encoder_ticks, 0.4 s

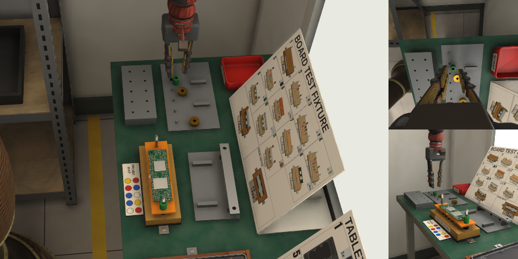R joints 3 41 29 68 0 41 -63, 711 -35 74, -1 0 -100, 86 -51 -1, 28. Torso joints 266. Camera -51 -949 1386, 41 44 -80, 79 -61 7
2083,2519,2382,2820,2051,2519,1333,28,266

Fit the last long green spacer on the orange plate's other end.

2083,2530,2384,2814,2051,2512,1333,28,266
